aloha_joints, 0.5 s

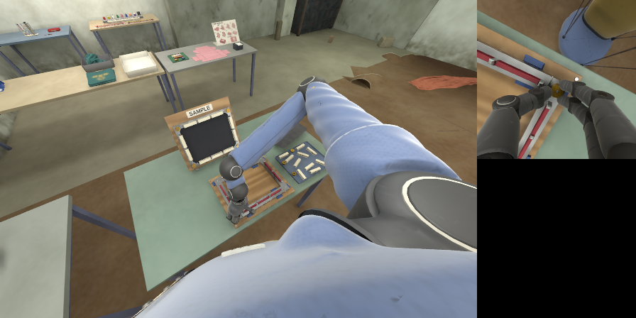R joints 76 34 -121 135 -68 -34 66, 373 -136 50, -2 2 -100, -52 85 3, 10, tips 0 -19 175, 15 14 178, -15 12 178. Torso joints 915. Base. Camera 123 -36 872, 56 -23 -80, -39 -92 0
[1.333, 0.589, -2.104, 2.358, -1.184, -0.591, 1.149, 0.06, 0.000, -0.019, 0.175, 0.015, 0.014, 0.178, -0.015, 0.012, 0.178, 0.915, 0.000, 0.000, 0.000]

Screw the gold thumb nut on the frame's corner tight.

[1.337, 0.583, -2.104, 2.361, -1.193, -0.579, 1.062, 0.09, 0.000, -0.022, 0.175, 0.015, 0.016, 0.178, -0.015, 0.015, 0.178, 0.914, 0.000, 0.000, 0.000]
